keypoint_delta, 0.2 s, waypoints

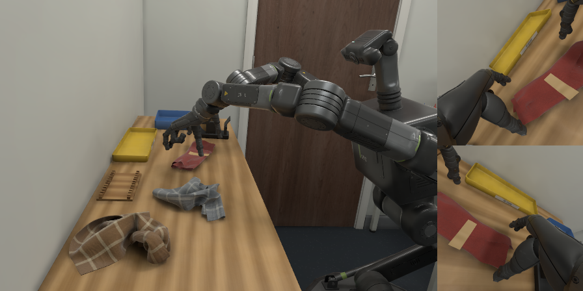R -31 368 1236, -4 100 -1, -98 -3 20, 96, tips 15 -11 124, 24 104 125, 6 104 125, -10 40 66, -21 39 59. L -87 368 1050, -2 100 4, 93 3 -38, 96, tips 15 9 124, 24 -104 125, 6 -104 125, -10 -40 66, -21 -39 60. Base. Camera 1231, 2 32 95, 100 -6 0

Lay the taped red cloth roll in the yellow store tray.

R496521501501499500501500498t500500500i500500500m500500500l499500500 L500522498501499503501500503t500500500i500500500m500500500r500500500l500500500 B500500500
